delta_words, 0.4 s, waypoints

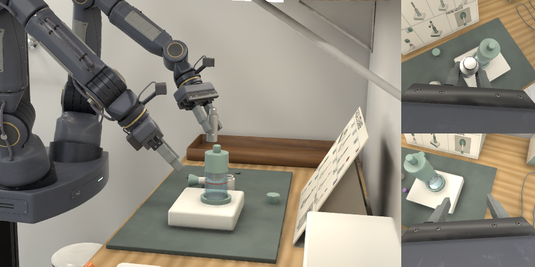R -52 345 1340, 66 74 12, 18 0 -98, 74. L 34 315 1584, 45 78 -44, -70 0 -72, 29. Base. Camera 1343, 0 21 98, 100 -1 0

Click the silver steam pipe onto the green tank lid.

R right 0 L left 16 up 23 near 58 tipnear 1 cw 7 tipright 1 close 9 B500500500
